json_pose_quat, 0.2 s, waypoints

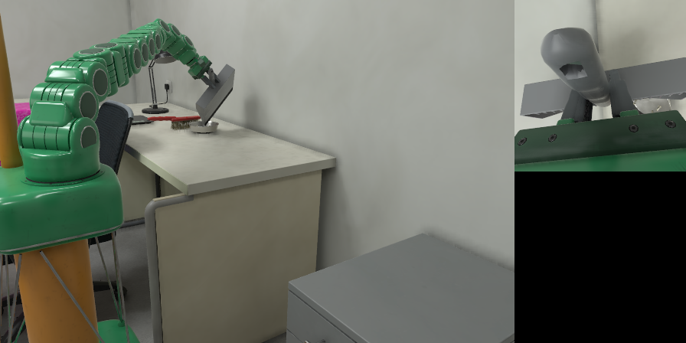R 795 620 1006, 69 -7 -72, -72 -12 -68, 26. Camera -97 -1087 1188, 53 80 -30, 84 -55 1
{"arm": {"position": [0.795, 0.620, 1.006], "rotation": [0.225, -0.684, 0.624, -0.302], "gripper": 0.026}}

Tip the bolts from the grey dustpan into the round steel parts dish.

{"arm": {"position": [0.794, 0.597, 1.014], "rotation": [0.233, -0.672, 0.639, -0.292], "gripper": 0.000}}
